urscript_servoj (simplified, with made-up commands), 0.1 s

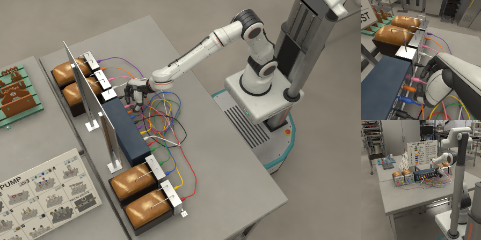R joints 4 20 97 -52 54 108, 727 -128 42, 45 16 -88, -5 -98 -20, 9, tips 25 44 154, 25 88 157, 9 61 101, -14 58 87, -31 56 78. Torso joints 351. Base. Camera 1070 799 1583, -29 -42 -86, -86 51 4
servoj([0.0663, 0.3448, 1.6931, -0.9020, 0.9434, 1.8893])
rq_move(238)
set_thumb([0.025, 0.044, 0.154])
set_index([0.025, 0.088, 0.157])
set_middle([0.009, 0.061, 0.101])
set_ring([-0.014, 0.058, 0.087])
set_little([-0.031, 0.056, 0.078])
set_torso([0.351])
set_base([0.000, 0.000, 0.0000])

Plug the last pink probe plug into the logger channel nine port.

servoj([0.0645, 0.3475, 1.6912, -0.9059, 0.9468, 1.8906])
rq_move(233)
set_thumb([0.024, 0.041, 0.154])
set_middle([0.008, 0.062, 0.103])
set_ring([-0.014, 0.058, 0.090])
set_little([-0.030, 0.056, 0.083])
set_base([0.000, 0.000, 0.0001])
